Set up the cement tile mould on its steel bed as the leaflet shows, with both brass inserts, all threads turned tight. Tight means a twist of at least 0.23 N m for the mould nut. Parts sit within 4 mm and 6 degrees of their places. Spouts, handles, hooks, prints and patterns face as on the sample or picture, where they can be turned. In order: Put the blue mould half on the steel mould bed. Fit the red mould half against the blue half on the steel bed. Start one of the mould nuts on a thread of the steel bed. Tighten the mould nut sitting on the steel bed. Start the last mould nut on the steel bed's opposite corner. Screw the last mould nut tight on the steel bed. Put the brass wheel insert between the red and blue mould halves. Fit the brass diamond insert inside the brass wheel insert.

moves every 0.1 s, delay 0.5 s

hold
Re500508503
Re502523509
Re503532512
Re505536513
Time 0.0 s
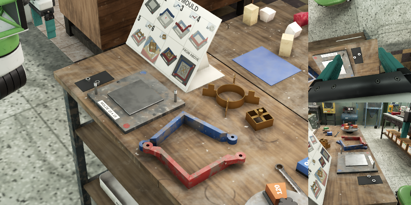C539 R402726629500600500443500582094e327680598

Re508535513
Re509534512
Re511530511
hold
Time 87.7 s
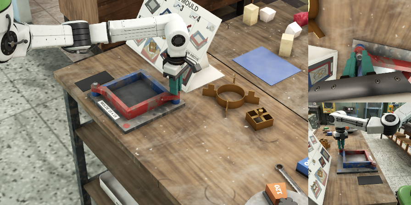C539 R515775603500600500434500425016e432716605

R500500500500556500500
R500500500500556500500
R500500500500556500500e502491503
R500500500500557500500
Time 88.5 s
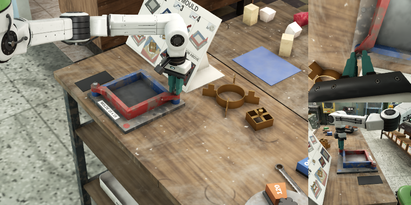C539 R515775603500600500427500568016e433709608

R500500500500556500500
R500500500500557500500e502491502
R500500500500557500500
R500500500500556500500
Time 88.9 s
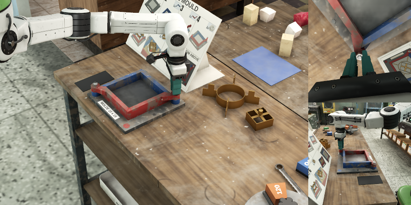C539 R515775603500600499499501600016e433706610

R500500500500556500500
R500500500500556500500e502494501
R500500500500556500500
R500500500500557500500
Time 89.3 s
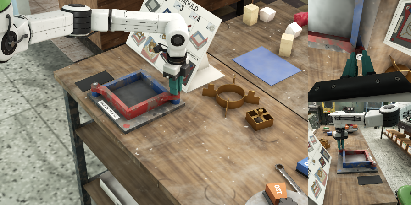C539 R515775603500600499572501570016e434703610

R500500500500557500500e500496501
R500500500500556500500
R500500500500552500510e501495501
R500500500500534500500
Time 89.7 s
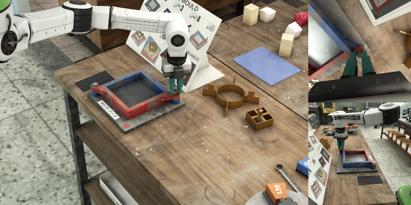C539 R515775603499600500600501497016e435701610

R500500500500514500500
hold
hold
R500499500
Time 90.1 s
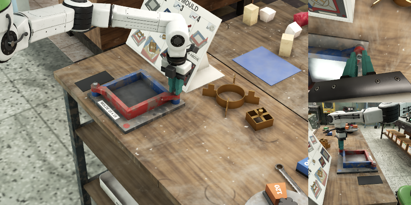C539 R515775603499600500568501426016e435700611

hold
hold
hold
R500500500500478500500
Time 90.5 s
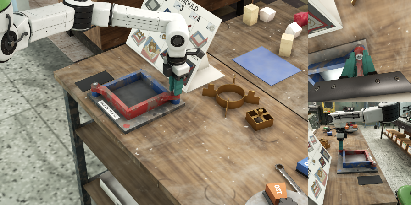C539 R515775603500600500551501414026e435699611

R500500500500455500500e498501500
R499500500500444500500
R499499500500444500500
R500500499500444500500
R500500499500444500500e499504499
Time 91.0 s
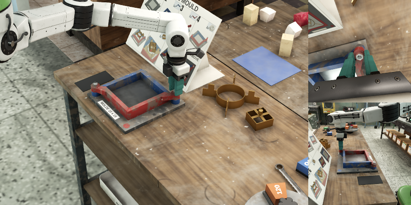C539 R515775603500600500560500420026e435700611

R500500500500444500500
R500499500500444500500
R500500499500443500500e499504499
R500500499500443500500
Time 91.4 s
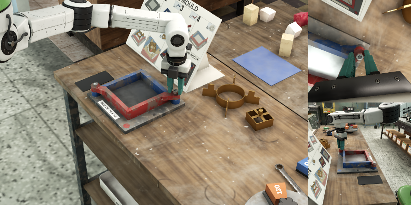C539 R515775603500600500599500487026e434702610

R500499500500444500500
R500499500500444500500
R500499500500444500500e499504499
R500500500500444500500
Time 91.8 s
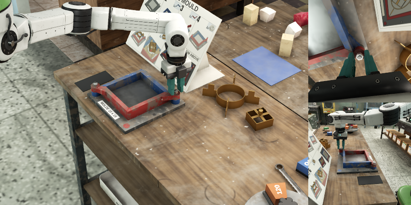C539 R515775603500600499578500562026e434703610

R500500500500444500500
R500500499500443500500e499507498
R500500500500443500500
R500499500500444500500
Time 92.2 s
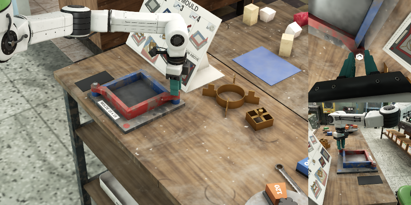C539 R515775603500600500509500600026e433706609

R500499500500444500500e499506497
R499500500500444500500
R500500500500444500500
R500500500500444500500e500507496
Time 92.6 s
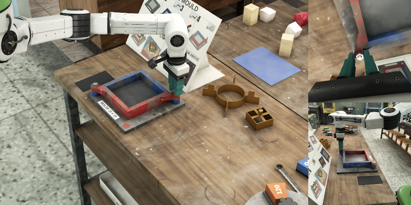C539 R515775603501600500434500575026e433709609

R500500499500444500500
R500499500500443500500
R499500499500443500500e499509496
R500500500500447500500
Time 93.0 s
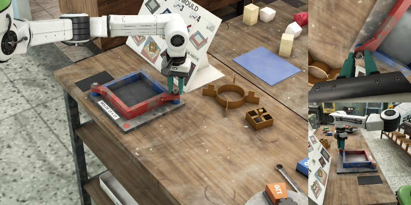C539 R515775604500600500400500505026e432712607

R499500501500466500500
R500500500
R500499500
R500499500500500500474
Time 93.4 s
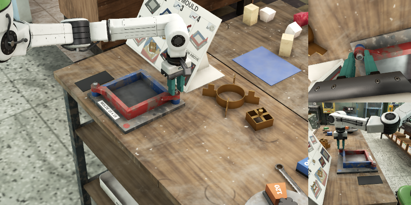C539 R515775603500600500427500431026e432715605

hold
hold
hold
hold
